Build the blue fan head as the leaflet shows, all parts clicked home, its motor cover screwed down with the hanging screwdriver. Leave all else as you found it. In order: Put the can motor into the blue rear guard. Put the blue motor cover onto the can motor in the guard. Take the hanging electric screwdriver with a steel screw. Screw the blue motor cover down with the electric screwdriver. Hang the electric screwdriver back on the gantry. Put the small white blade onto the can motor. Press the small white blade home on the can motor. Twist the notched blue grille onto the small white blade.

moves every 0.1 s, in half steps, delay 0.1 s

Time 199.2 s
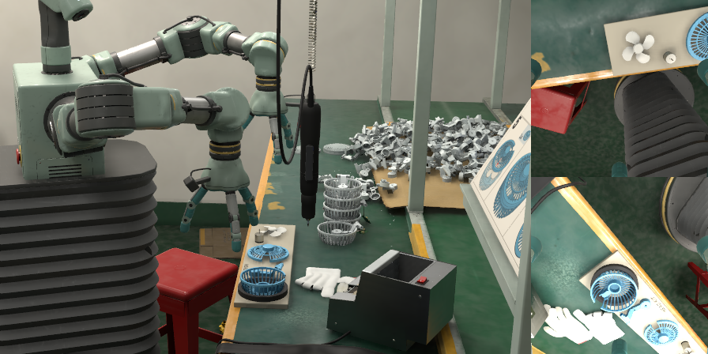C517 R484651655500600500470500595142t500418647i571541647m429541647e437579604 L505641767500600500530500405142t500582647i571459647m429459647e457581819

R497496500 L497498500
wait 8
L496496505500498500500t500499500i499501500m501500500
L491496511500486500500t500491500i492505500m508505500
L483496520500470500500t500488500i490506500m510506500
L473498535498448499500t500489500i490505500m510506500
R496498502 L466498547498430499500t500492500i490505500m509505500
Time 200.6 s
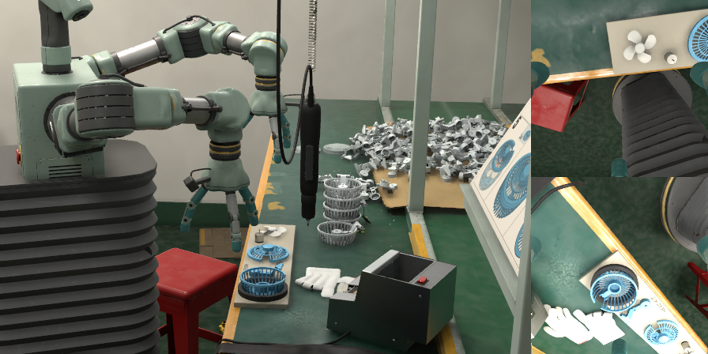C517 R484651655500600500470500595142t500418647i571541647m429541647e437579604 L504641768500600500536501407131t500574647i564463647m436463647e456581820

L460498555500416500500t500494500i490505500m510506500
L457498558500410500500t500495500i491506500m510505500
L457498558500408500500t500495500i491506500m509505500
L457498558500408500500t500493500i490506500m510506500
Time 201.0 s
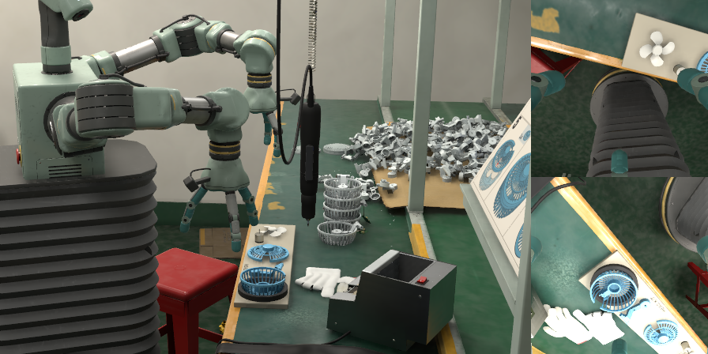C517 R484651655500600500470500595142t500418647i571541647m429541647e437579604 L499641776500600500570500429107t500564647i552470647m448470647e452581829

L457498558500408500500t500492500i490506500m510506500
L456498560500408500500t500491500i490506500m510506500
L456498560500406500500t500492500i490506500m510506500
L456498560500406500500t500492500i489506500m510506500
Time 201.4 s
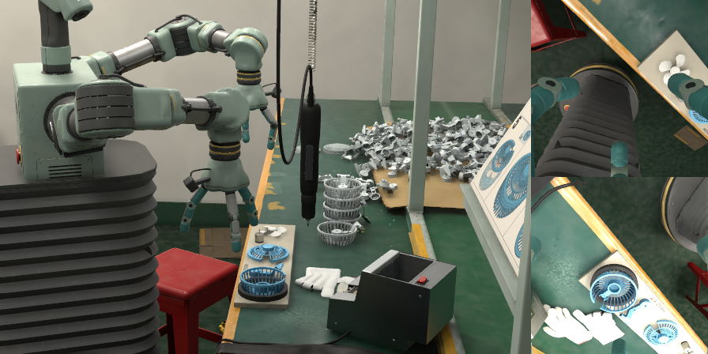C517 R484651655500600500470500595142t500418647i571541647m429541647e437579604 L492641785500600500596500472083t500555647i540477647m460477647e447583839

L457496558499408502500t500492500i489506500m511506500
L456498560499408502500t500489500i489506500m511506500
L456498560499408502500t500488500i494504500m510506500
L456498560500406500500t500487500i495503500m505503500e459526549
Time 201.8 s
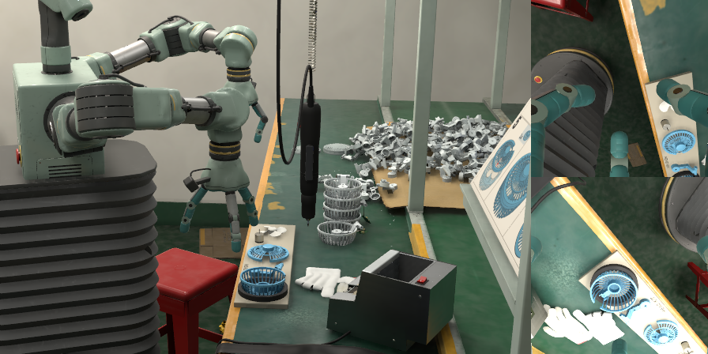C517 R484651655500600500470500595142t500418647i571541647m429541647e437579604 L486641794500600500597500523056t500544647i528484647m472484647e440585848

L457498558500406500500t500487500i496502500m503502500
L457498558500408500500t500496499i494503498m506503498
L457498558500408500500t500487495i481511491m518510491
L456498560499408502500t500496498i496503498m504502498
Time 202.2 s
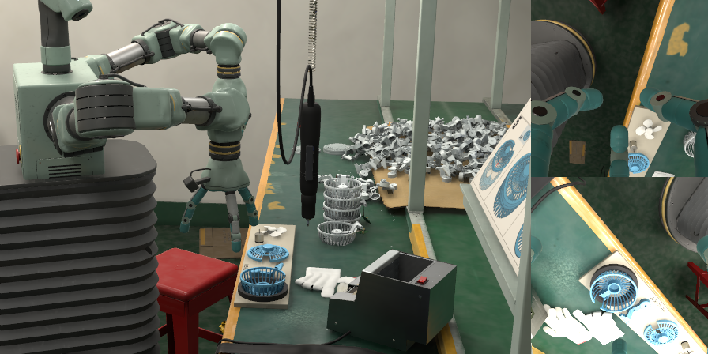C517 R484651655500600500470500595142t500418647i571541647m429541647e437579604 L479641803501600500573500568037t500529647i522487647m479488647e433589856

L457498558499408502500t500487496i488507494m511507494
L458498556499412502500t500502503i510494505m490495505
L465498549500424500500i509494504
L471498538502440501500
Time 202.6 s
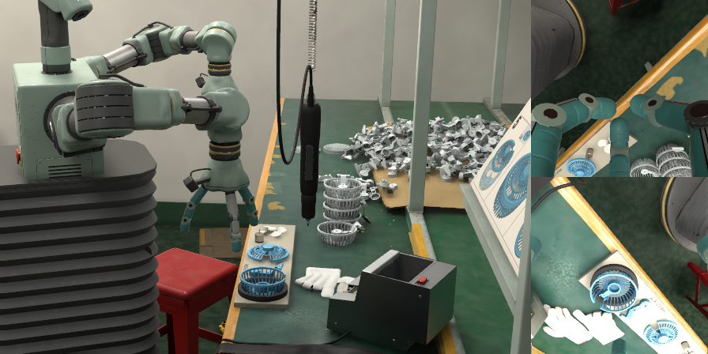C517 R484651655500600500470500595142t500418647i571541647m429541647e437579604 L473641813500600499531501595014t500519644i511494642m489494642e425592864

L481498523502462501500
L490498512
Lm499499500
L497498503500498500500
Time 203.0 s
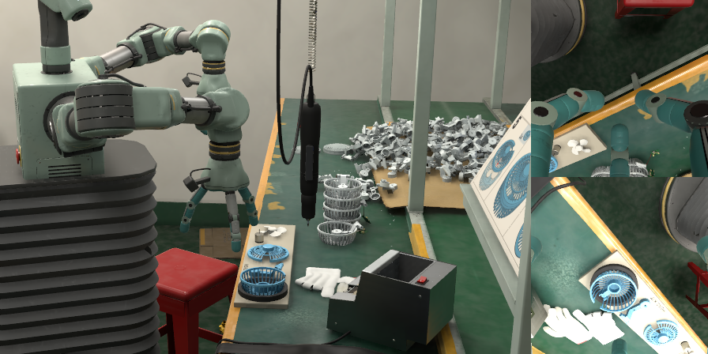C517 R484651655500600500470500595142t500418647i571541647m429541647e437579604 L469641817500600500505500600033t500525647i521488646m479488647e420594867

hold
hold
L497498500 B500499497
B500497487
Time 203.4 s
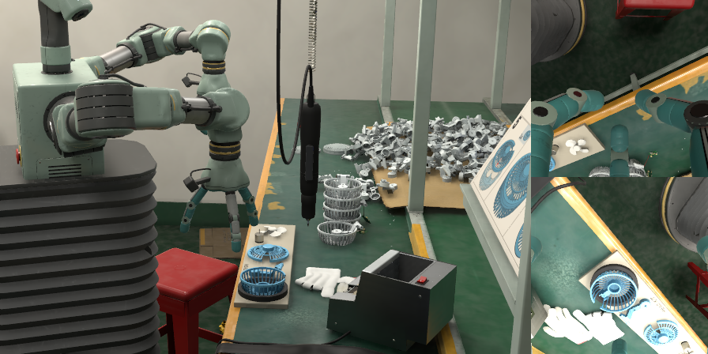C517 R484651655500600500470500595142t500418647i571541647m429541647e437579604 L470641818500600500504500600034t500525647i521487646m478487647e420594867

B500493472
B499489457
B499486445
B499484434
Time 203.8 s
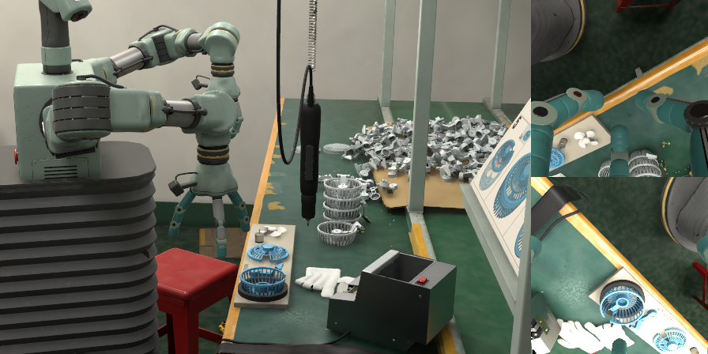C517 R478651644500600500478500598142t500418647i571541647m429541647e429579598 L477641807500600500513500599034t500525647i521487646m478487647e430594861

B499482426
B498481422
B498481422
B498481424
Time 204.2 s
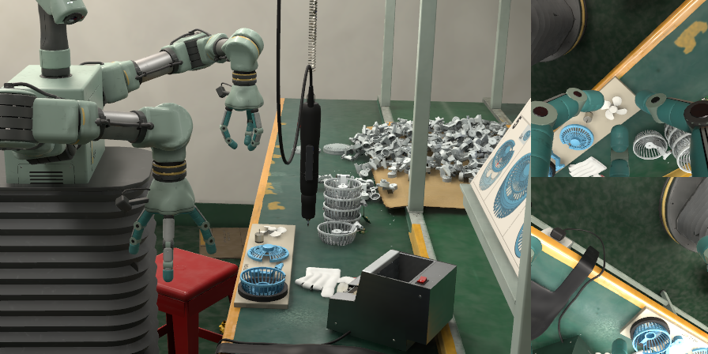C517 R456651615500600500501500600142t500418647i571541647m429541647e395579582 L493641774500600500535500593034t500525647i521487646m478487647e462594836

B498482429
B499484437
B499488448
B499491462
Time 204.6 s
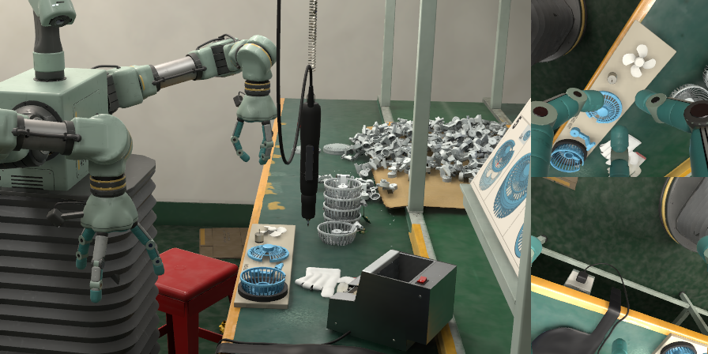C517 R434651597500600500519500598142t500418647i571541647m429541647e368579576 L499641747500600500552500586034t500525647i521487646m478487647e480594814

B499494478
L498498506
hold
hold
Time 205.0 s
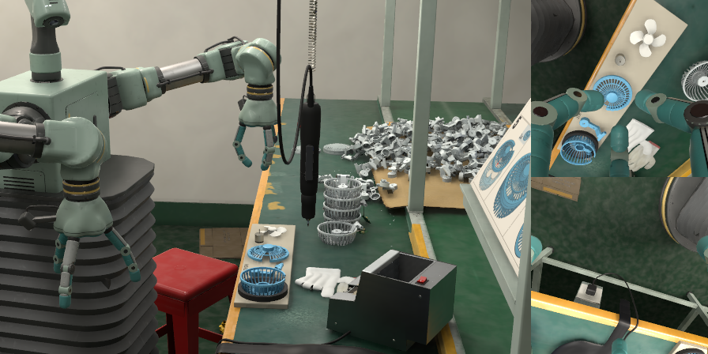C517 R429651594500600500523500597142t500418647i571541647m429541647e362579575 L500641741500600500555500584034t500525647i521487646m478487647e483594809

hold
hold
L498518499
L498542499
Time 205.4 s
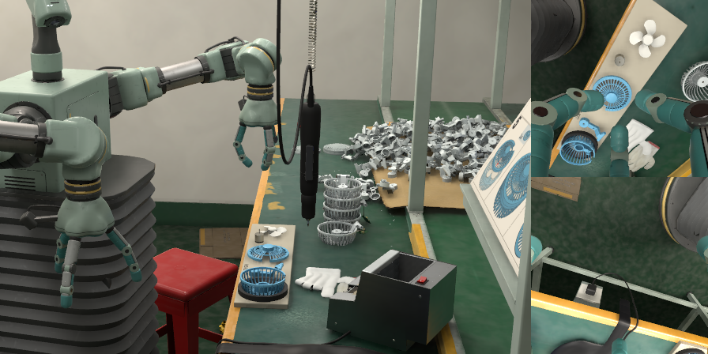C517 R429651594500600500523500597142t500418647i571541647m429541647e362579575 L500641741500600500555500584034t500525647i521487646m478487647e483594809

L500578497500502500500
L501606496
L502622494
L501628493500502500500
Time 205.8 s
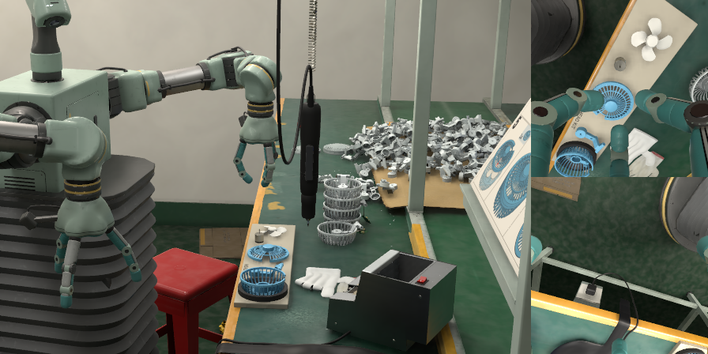C517 R429651594500600500523500597142t500418647i571541647m429541647e363579575 L501656740500600500556500583034t500525647i521487646m478487647e485603808

L499610494
L498588496498504499500
L498552499498502499500
L497526500
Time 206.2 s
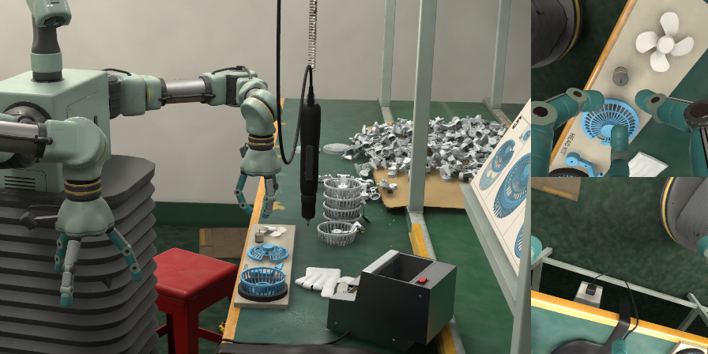C517 R429651594500600500523500597142t500418647i571541647m429541647e363579575 L501671739500600500557500582034t500525647i521487646m478487647e485611808

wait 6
L497496503
hold
hold
L499496502
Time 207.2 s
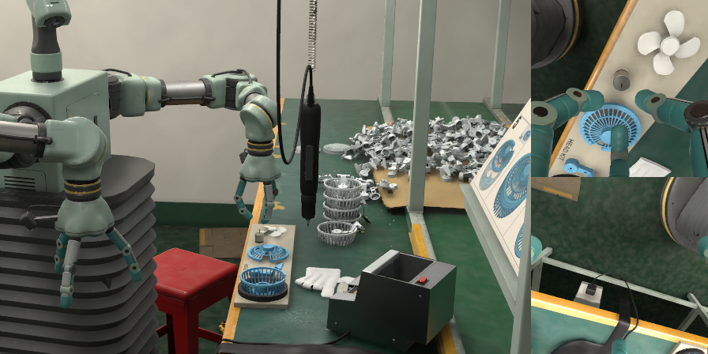C517 R429651594500600500523500597142t500418647i571541647m429541647e363579575 L501673739500600500557500582034t500525647i521487646m478487647e485613808

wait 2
L498510506t500496499i498502499m504502499
L498524509t500489496i488507495m514508494
L497544513t500496499i496503499m505503498
L497558513t500490496i488507495m513507494
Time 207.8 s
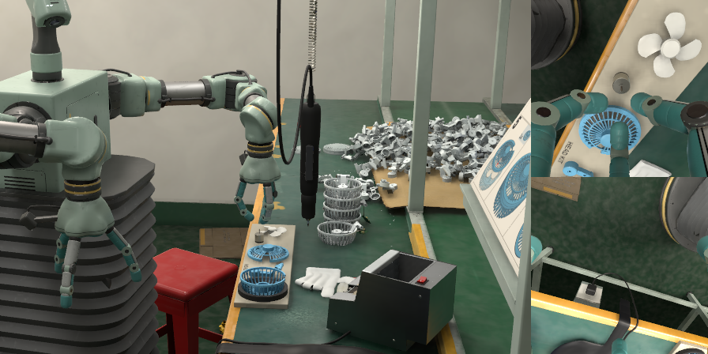C517 R429651594500600500523500597142t500418647i571541647m429541647e363579575 L500675740500600500557500582019t500518645i515491644m486492644e485614808

L497558510t500504502i505497503m494497503
L498550506t500505502
L497530503
hold
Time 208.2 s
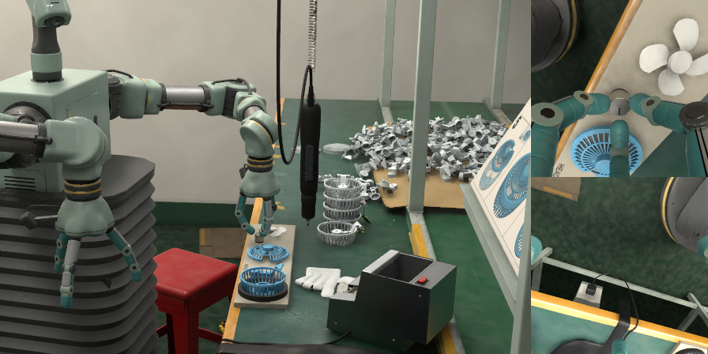C517 R429651594500600500523500597142t500418647i571541647m429541647e363579575 L500685741500600500557500582025t500521646i518490646m482490646e484620809

hold
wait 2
Lt500495500i496502500m504502500
hold
Lt500495500i496503500m504502500
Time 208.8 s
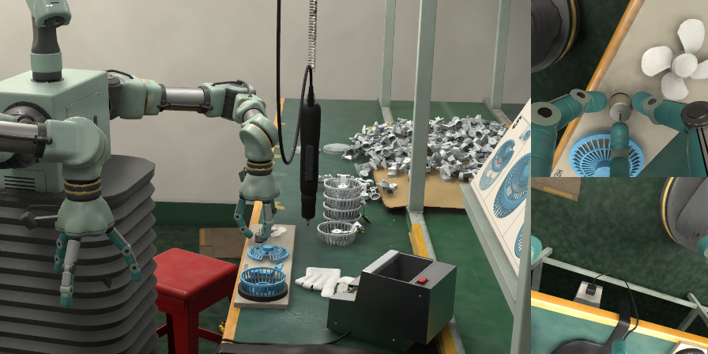C517 R429651594500600500523500597142t500418647i571541647m429541647e363579575 L500685741500600500557500582026t500521646i518489647m482490647e484620809

Lt500499500i499501500m501500500
Lt500493497i490506495m510506495
Lt500485492i480511488m519511488
Lt500482490i477513485m522513485
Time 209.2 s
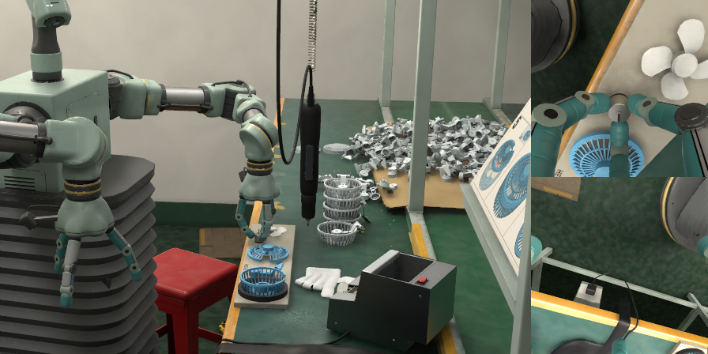C517 R429651594500600500523500597142t500418647i571541647m429541647e363579575 L500685741500600500557500582018t500517646i515491646m485492646e484620809

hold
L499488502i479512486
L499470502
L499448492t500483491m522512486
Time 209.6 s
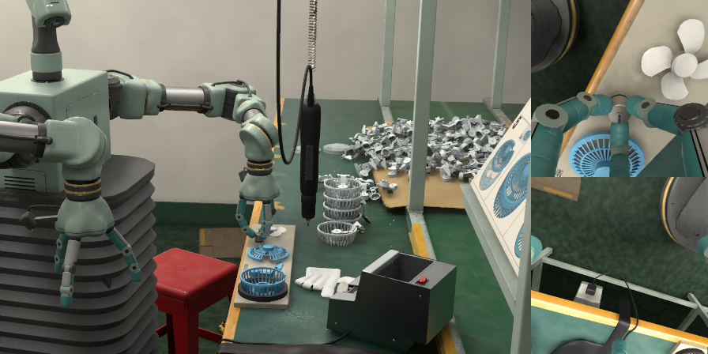C517 R429651594500600500523500597142t500418647i571541647m429541647e363579575 L500685741500600500557500582015t500515645i513492646m486493645e484620809

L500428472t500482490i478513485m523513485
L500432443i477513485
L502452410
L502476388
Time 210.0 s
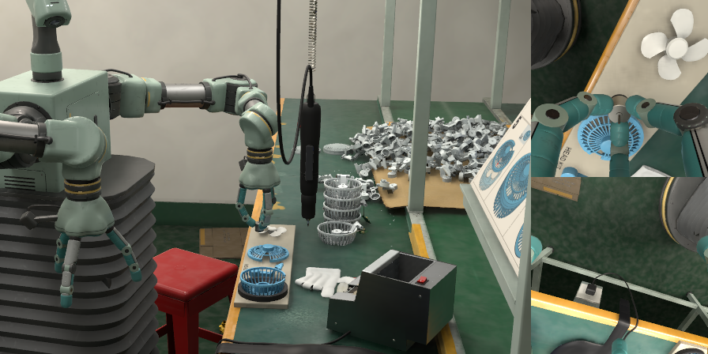C517 R429651594500600500523500597142t500418647i571541647m429541647e363579575 L500676738500600500557500582015t500515645i513493645m486492645e486615807

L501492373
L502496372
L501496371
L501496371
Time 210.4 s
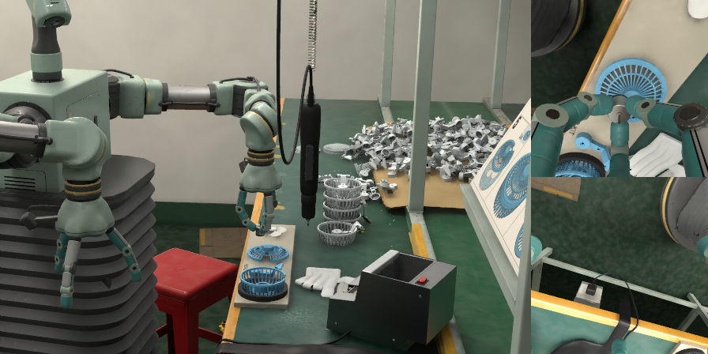C517 R429651594500600500523500597142t500418647i571541647m429541647e363579575 L501673719500600500557500582015t500515645i513493645m486492645e492615789

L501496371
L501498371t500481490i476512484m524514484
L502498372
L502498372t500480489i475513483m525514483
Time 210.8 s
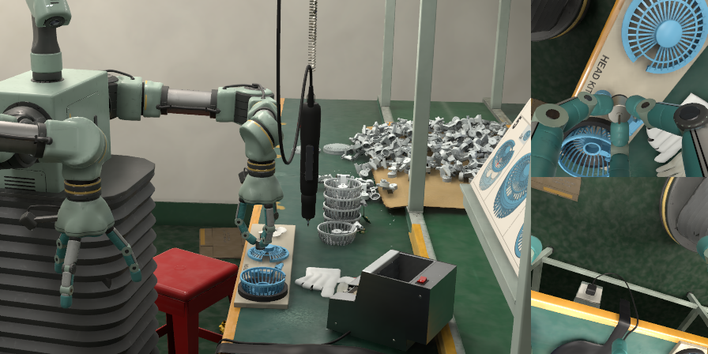C517 R429651594500600500523500597142t500418647i571541647m429541647e363579575 L501673698500600500557500582014t500515645i513493645m486492645e495615768

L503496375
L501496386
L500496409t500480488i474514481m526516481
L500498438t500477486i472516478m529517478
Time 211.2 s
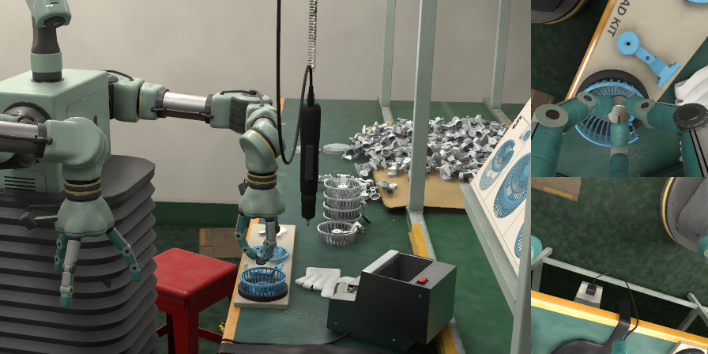C517 R429651594500600500523500597142t500418647i571541647m429541647e363579575 L502673676500600500557500582014t500515645i513492645m486492645e493614744

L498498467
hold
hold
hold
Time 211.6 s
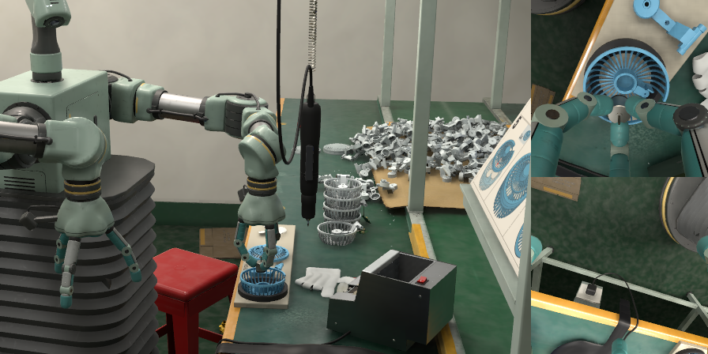C517 R429651594500600500523500597142t500418647i571541647m429541647e363579575 L502673669500600500557500582014t500514645i513492645m486492645e492614739

hold
L504512511
L507528519
L506544521
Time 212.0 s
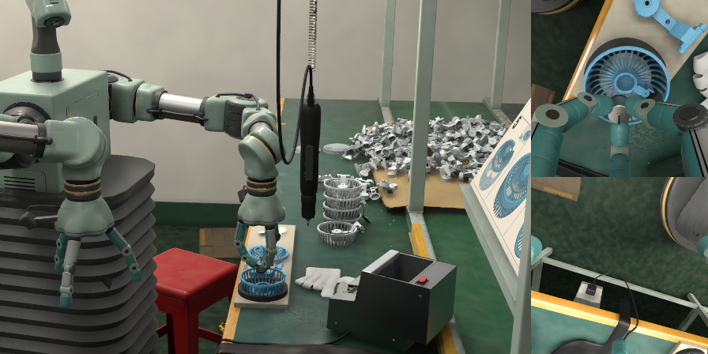C517 R429651594500600500523500597142t500418647i571541647m429541647e363579575 L502674670500600500557500582014t500514645i513492645m486492645e492614739

L503548515
L499542507
L500532503
L499518502
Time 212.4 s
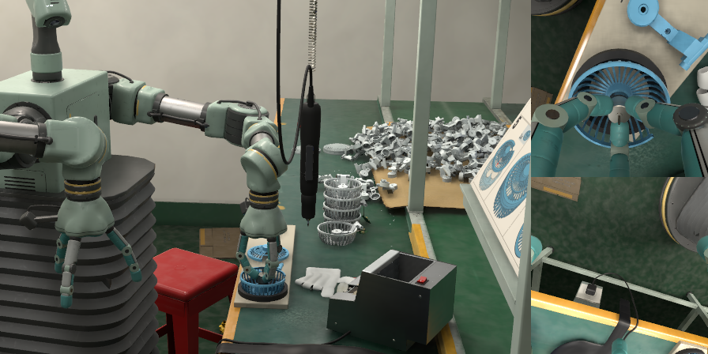C517 R429651594500600500523500597142t500418647i571541647m429541647e363579575 L503682672500600500557500582014t500514645i513492645m486492645e492620742

hold
hold
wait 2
Lt500488494i484508491m516509491
L499498502500502500500t500499500i499500500m501500500
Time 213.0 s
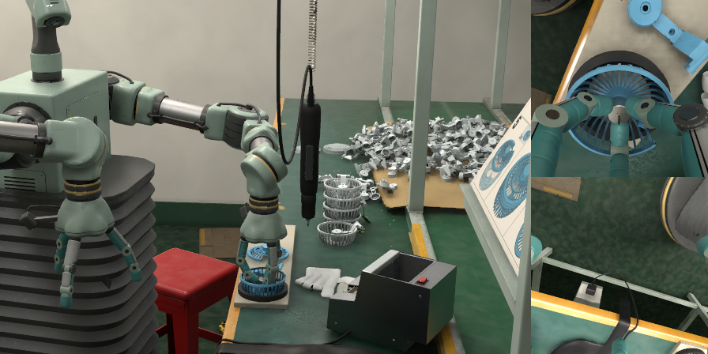C517 R429651594500600500523500597142t500418647i571541647m429541647e363579575 L503684672500600500557500582014t500514645i513492645m486492645e492621741

Lt500501500i501499500m499499500
L499496502500500500500t500503500i502499500m498499500
L499488502
L499482502
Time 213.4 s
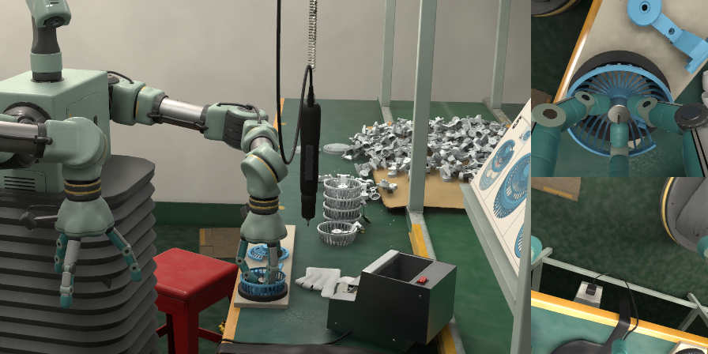C517 R429651594500600500523500597142t500418647i571541647m429541647e363579575 L503684672500600500557500582020t500517646i515491646m484491646e492621741

L497482500
Lt500501500i501500500m499500500
Lt500502500i502499500m499499500
Lm498499500
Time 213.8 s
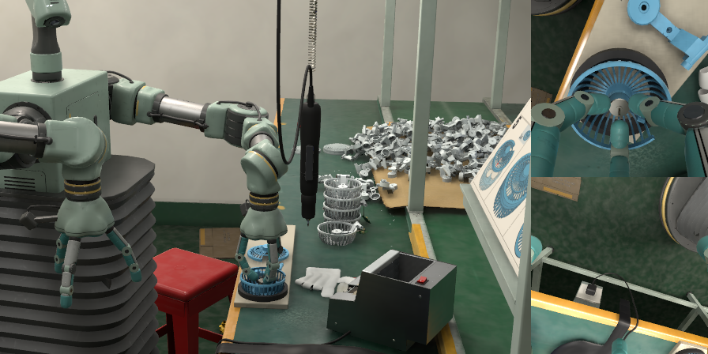C517 R429651594500600500523500597142t500418647i571541647m429541647e363579575 L503682671500600500557500582021t500519646i516491646m483491646e492619741

Lt500502501i502499501
hold
Lt500496501i497502501m503502501
Lt500495500i496502500
Lt500494500i495503500m504502501
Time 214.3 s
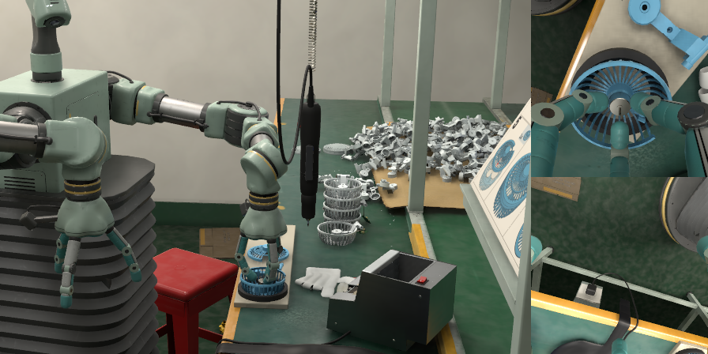C517 R429651594500600500523500597142t500418647i571541647m429541647e363579575 L503682671500600500557500582020t500517647i516491647m484491647e492619741

Lt500498499i498501499m502501499
L499500504t500492497i490506495m510505495
L499506504t500499499i499501499m502501499
L499512504t500494497i492505496m508505496
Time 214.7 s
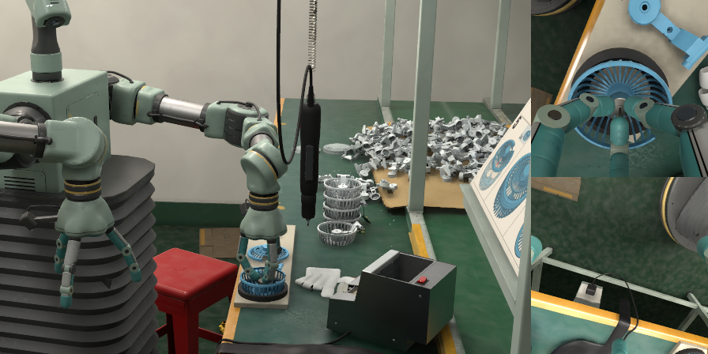C517 R429651594500600500523500597142t500418647i571541647m429541647e363579575 L503682672500600500557500582007t500511645i510495645m490494645e492620741

L500518503t500498499i496502498m504502498
L500520503
Lt500497499i495503497m505503497
L497514503t500496499i493503497m506504497
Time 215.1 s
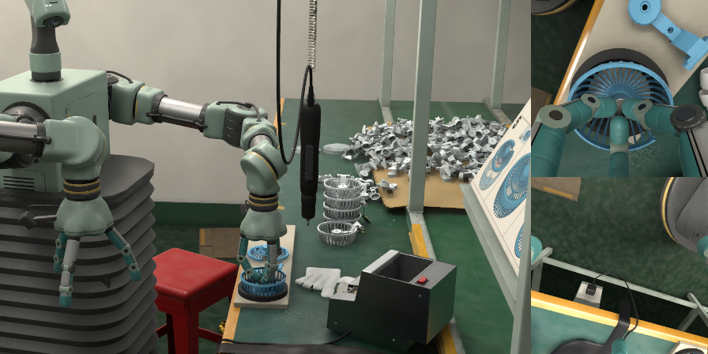C517 R429651594500600500523500597142t500418647i571541647m429541647e363579575 L503682671500600500557500582007t500511644i510494645m489494645e492620741

L499504504i492504496m508505496
L499500504t500495498i491505496m509505496
L497498503t500494497i490506495m510506495
Lt500493497i489506494m511507494
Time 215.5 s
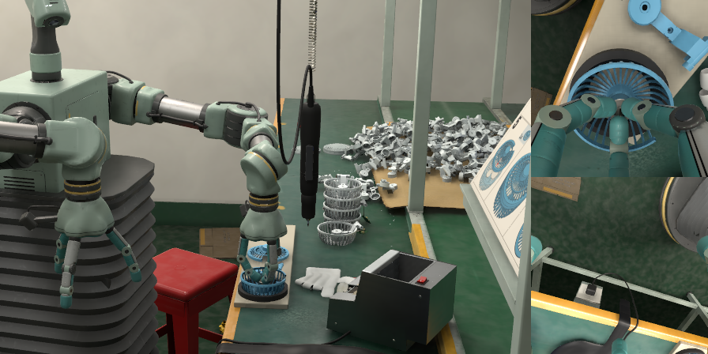C517 R429651594500600500523500597142t500418647i571541647m429541647e363579575 L503682672500600500557500582007t500511645i510494645m490493645e492620741

Lt500492496i488507493m512507493
L499500504i487507492m513508492
Lt500491495i486508491m514508491
Li487507492m513508492
Lt500497498i492504495m508505495
L499496504t500507500i504498499m497498499
L499482504t500514502i511493501m489494501
L498462506500498500500t500515502i513492502m487493502
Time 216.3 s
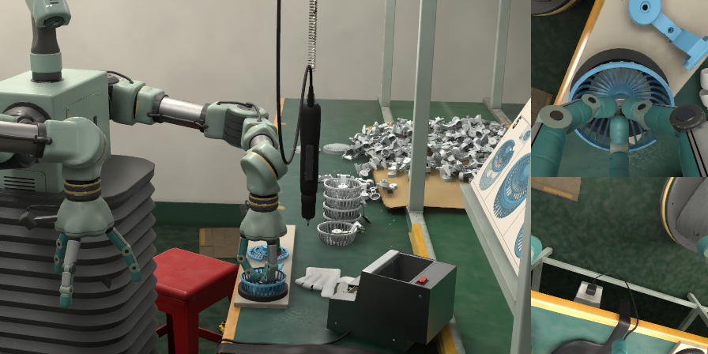C517 R429651594500600500523500597142t500418647i571541647m429541647e363579575 L503682672500600500557500582008t500512644i510494644m489494645e492620741

L495444519500490500500
L491438536500480500500i504498501m496498501
L487452559500468500500
L483474577500462500500
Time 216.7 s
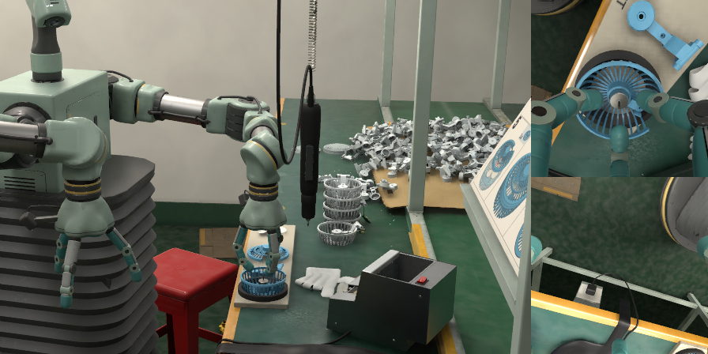C517 R429651594500600500523500597142t500418647i571541647m429541647e363579575 L503676674500600500553500585036t500526646i522487646m478487646e493616744

L481492586500456500500t500499500
L481500586500456500500
L484500573500462500500
L487500557500470500500
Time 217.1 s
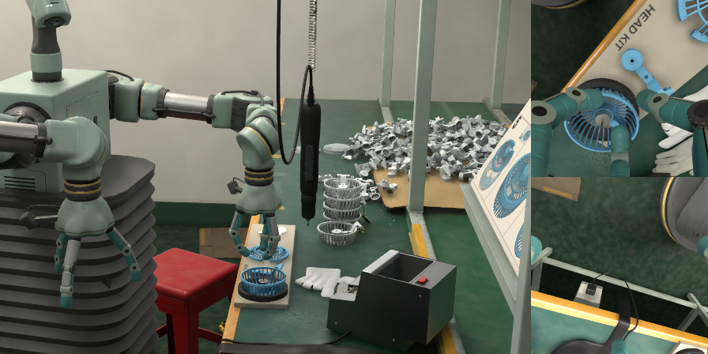C517 R429651594500600500523500597142t500418647i571541647m429541647e363579575 L500673687500600500531500595036t500526646i522487647m478487647e495617759

L492498535
L495498519
hold
hold
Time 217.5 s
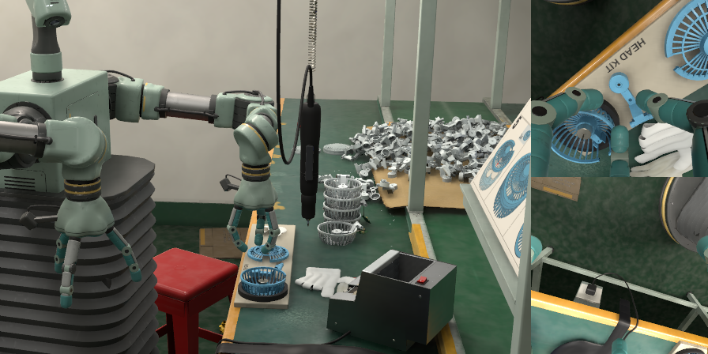C517 R429651594500600500523500597142t500418647i571541647m429541647e362579575 L499673693500600500521500598035t500526646i522487647m478487647e495618763

hold
L497514503500504500500t500497500i496502500m504502500
L496530502500508500500t500490500
L496548502500510500500i496502500m505502500
L497554500500510500500t500496500i496503500m505502500
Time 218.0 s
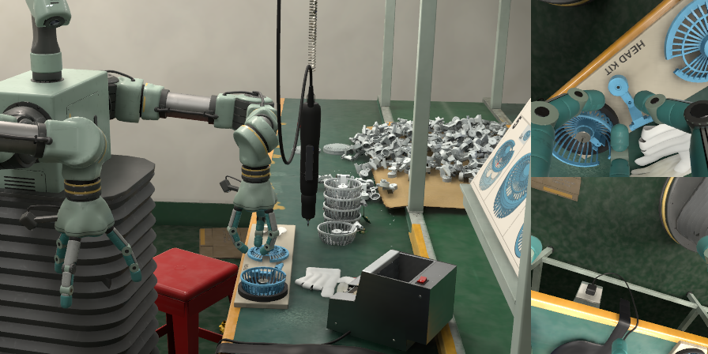C517 R429651594500600500523500597142t500418647i571541647m429541647e363579575 L499676693500600500523500597027t500519646i519489647m481489647e495620763

L497552500t500498500i496503500m504503500
L497542503t500501500i499500499m501501499
L498526509t500493498i492504496m508505496
L500512513t500499500i498501500m502501500
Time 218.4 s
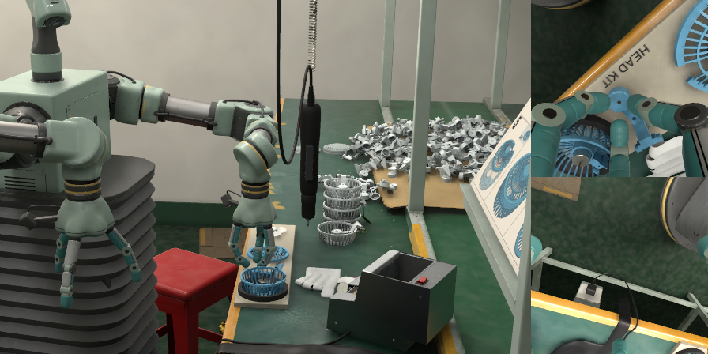C517 R429651594500600500523500597142t500418647i571541647m429541647e363579575 L498684693500600500526500596019t500517646i516491646m484491647e494624763

L500502518t500494497i491505496m509505496
L499500520t500494496i490506495m509505495
Lt500503501i501499501m497499502
L500498510t500506503i506497504
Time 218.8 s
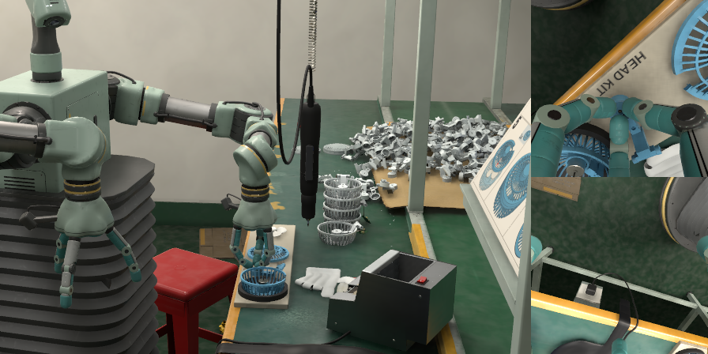C517 R429651594500600500523500597142t500418647i571541647m429541647e363579575 L499685695500600500526500596001t500510643i507496642m493496642e494625766

hold
Li506497503m494497503
Li506497503m494497503
Li502499501m494496503
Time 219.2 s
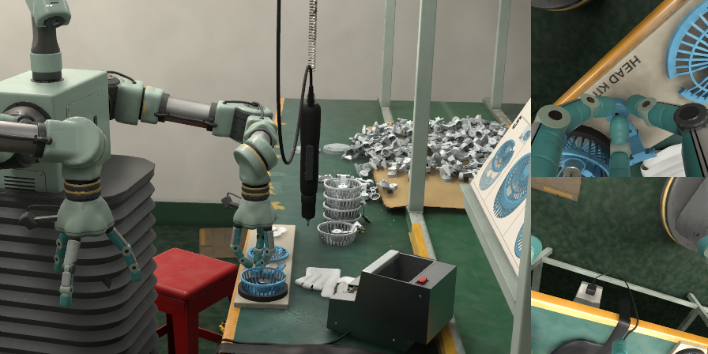C517 R429651594500600500523500597142t500418647i571541647m429541647e363579575 L499685696500600500526500596013t500516646i513492646m490494645e494625766

L499492502t500509500i507496500m485491503
L499480502t500510500i508496499m481489503
L500456500500502500500i507496500m481489503
L499430502500506500500m492495500
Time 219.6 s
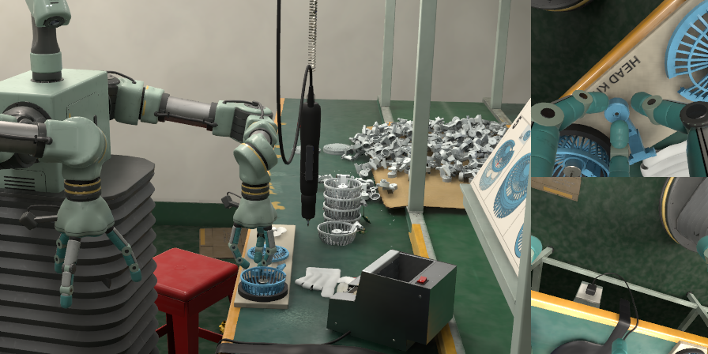C517 R429651594500600500523500597142t500418647i571541647m429541647e363579575 L499684696500600500526500596029t500523646i519489647m480488647e494624766

L499424502500512500500m502501499
L497444503500522500500m506503499
L499470502500526500500m505503500
L499490502500526500500m503502500
